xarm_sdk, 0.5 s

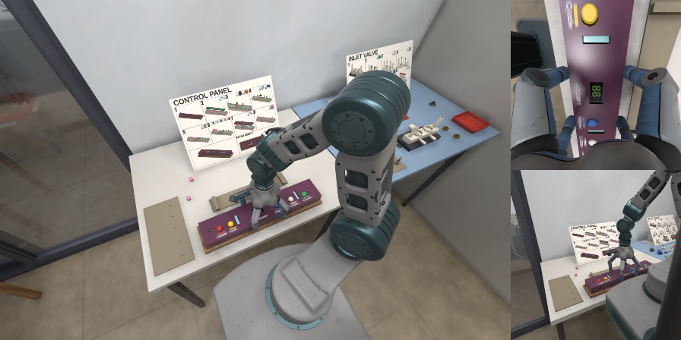R 339 -31 59, 0 -1 -100, 73 -69 0, 119, tips 0 -68 157, 70 0 158, 0 70 158, -69 0 158. Base. Head -23 52. Camera 9 134 759, 56 -24 -79, -39 -92 0
arm.set_servo_cartesian([339.2, -31.0, 58.8, 179.9, 0.3, 46.7])
arm.set_gripper_position(632)
arm.move_thumb(0.0, -68.3, 157.5)
arm.move_index(70.2, 0.0, 157.5)
arm.move_middle(0.0, 70.0, 157.5)
arm.move_ring(-68.7, 0.0, 157.7)
base.move(0.0, 0.0, 0.0)
head.move(-22.7, 52.4)

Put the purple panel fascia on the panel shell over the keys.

arm.set_servo_cartesian([339.6, -30.1, 57.8, 179.8, 0.3, 46.5])
arm.set_gripper_position(658)
arm.move_thumb(0.0, -71.7, 157.3)
arm.move_index(73.5, 0.0, 157.4)
arm.move_middle(0.0, 73.3, 157.4)
arm.move_ring(-72.0, 0.0, 157.6)
base.move(-0.1, 0.0, 0.0)
head.move(-22.6, 52.4)
